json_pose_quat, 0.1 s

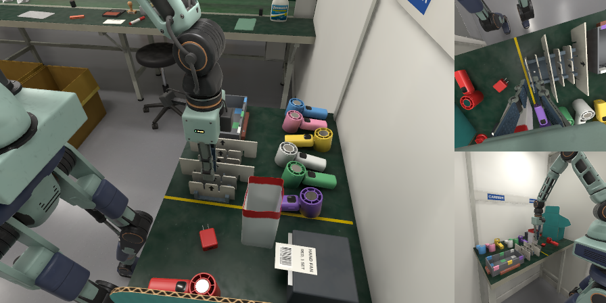R 440 79 914, -1 0 -100, -1 100 0, 16. Base. Camera 555 -301 1362, -14 70 -71, 98 18 -1
{"arm": {"position": [0.440, 0.079, 0.914], "rotation": [0.003, 0.007, -1.000, 0.000], "gripper": 0.016}, "base": [0.000, 0.000, 0.000]}

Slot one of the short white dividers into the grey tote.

{"arm": {"position": [0.441, 0.081, 0.906], "rotation": [0.000, 0.008, -1.000, -0.002]}}
